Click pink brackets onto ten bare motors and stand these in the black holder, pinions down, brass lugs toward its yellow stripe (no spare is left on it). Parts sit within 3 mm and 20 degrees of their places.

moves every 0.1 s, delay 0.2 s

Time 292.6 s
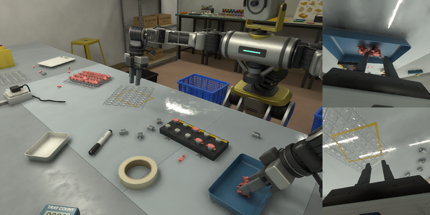C529 R468593481488598487573500432031e496554555 L552609346453583530432487428042e632560378

hold
L500501500500500500460
L500501500500500500460
L500500500500500500466
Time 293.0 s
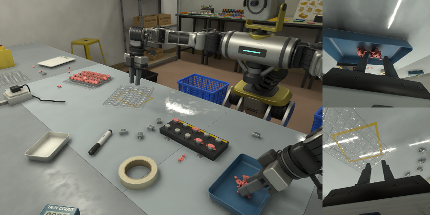C529 R468593481488598487573500432031e496554555 L552610346453583529432487428034e632560378

hold
hold
hold
hold
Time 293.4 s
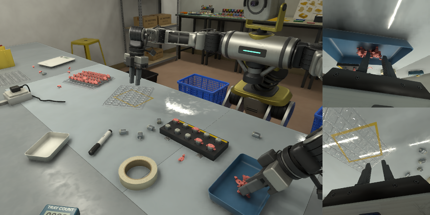C529 R468593481488598487573500432031e496554555 L552610346453583530432487428034e632560378

hold
hold
L500499500
L500497500
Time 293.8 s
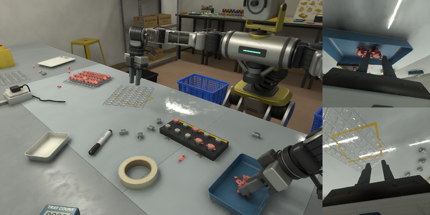C529 R468593481488598487573500432031e496554555 L552610346453583530432487428034e632560378

L500494500
L499491501
L498488503498500496500
L496486507497499491500
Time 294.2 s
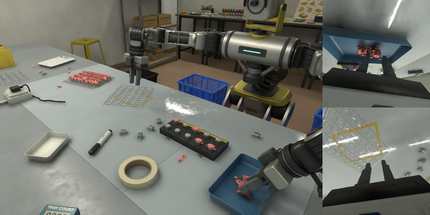C529 R468593481488598487573500432031e496554555 L552608346452583529432487428034e632559378

L492487514495499485500
L490491518493499480500
L491493516493499482500
L494496510495499487500
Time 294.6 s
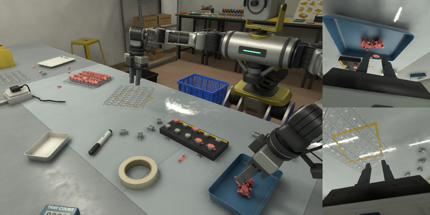C529 R468593481488598487573500432031e496554555 L549603351470593523431495428034e625553379

L498498504497499494500
L499500501499500498500
hold
hold
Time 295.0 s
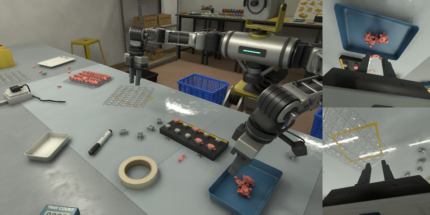C529 R468593481488598487573500432031e496554555 L547601354481597517432500427034e619550381

hold
L504500505496504502500
L508501509491508503500
L513500514485513504500e539489491
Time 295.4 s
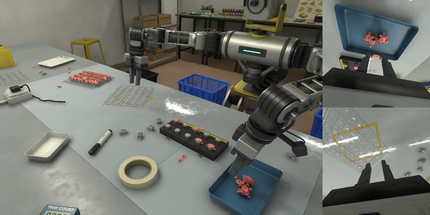C529 R468593481488598487573500432031e496554555 L548602355481597516430498429034e621550381

L516501518481517505500e541489492
L518501522479519505500e543490495
L521502526475522504500
L523501529471525502500
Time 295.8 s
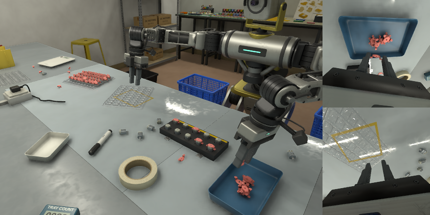C529 R468593481488598487573500432031e496553555 L554602361475597495417476450034e639546377

L525502532468526499500
L527502533466526495500
L528503533464526492500
L528503533462524489500
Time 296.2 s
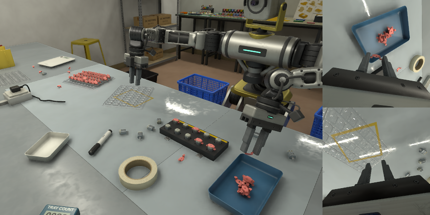C529 R468593481488598487573500432031e496553555 L565603374468587462406465498034e651543378

L526504531464521488500e475494501
L522506528468517487500
L516513520477511490500
L509521511487506494500
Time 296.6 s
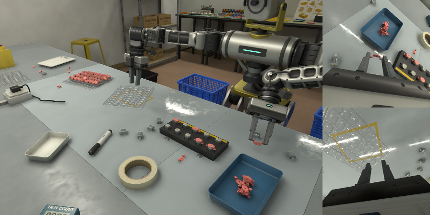C529 R468593481488598487573500432031e496553555 L576605387464564432409491540034e643541378

L504523505494503497500
L501520502
L500513500
L500507500
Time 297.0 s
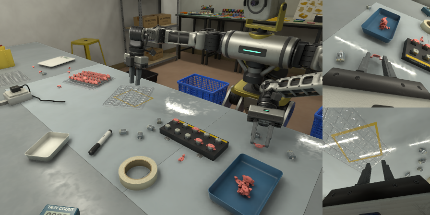C529 R468593481488598487573500432031e496553555 L579613391463557427411502546034e634547378

L500503500
hold
hold
L500500500500500500510
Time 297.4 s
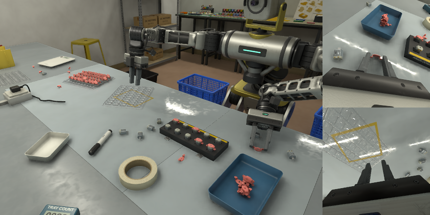C529 R468593481488598487573500432031e496553555 L579615390463557427411502546034e633548378

L500500500500500500508
hold
hold
hold
hold
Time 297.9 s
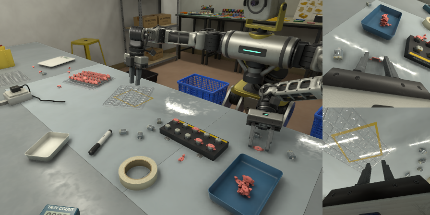C529 R468593481488598487573500432031e496553555 L579615391463557427411502546042e633548378

L500499500
L500497500
L500494500502498501500
L500492499508494504500
L500492499515488509488
L500495499524479513500
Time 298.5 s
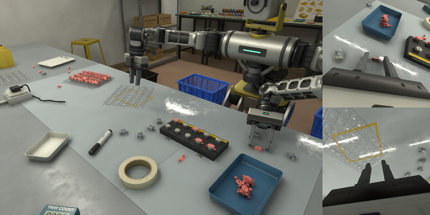C529 R468593481488598487573500432031e496553555 L579613391464559427410500544042e636547378

L499498500530472515500
L499499500532468515500e525502499
L500500499531465513500
L500499499530462510500
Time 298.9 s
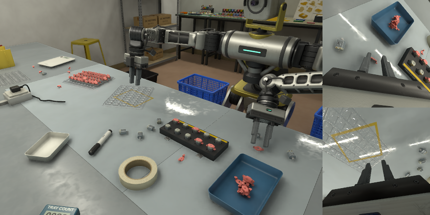C529 R468593481488598487573500432031e496553555 L579611390473577442404472507030e647548377

L500500500529460507500
L500500500527459505500
L500500500525458501500e498500500
L500500500523457498500
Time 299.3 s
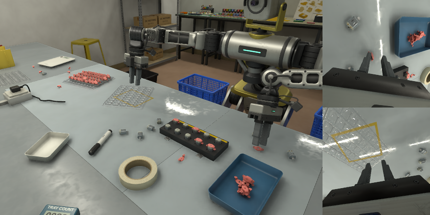C529 R468593481488598487573500432031e496553555 L578611390487594469424470442030e651550377

L499499500522457495500
L500500499520456491500
L500500499518456487500
L500500500517457484500e483502500
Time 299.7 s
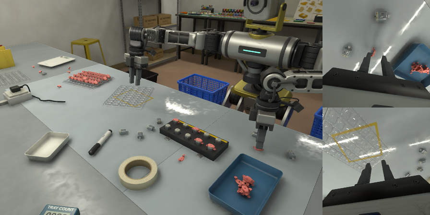C529 R468593481488598487573500432031e496553555 L578611390502600499476499403030e647551376

L500500500515457482500
L500499499513458478500
L500500499511460475500
L500500500510463473500
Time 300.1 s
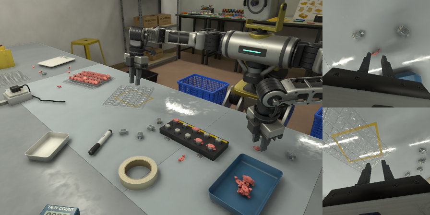C529 R468593481488598487573500432031e496553555 L578611389517594529542520411030e639553377

L500500500508469475500
Re500500500 L500500500505478481500e484502503
L500500499502487488500
hold
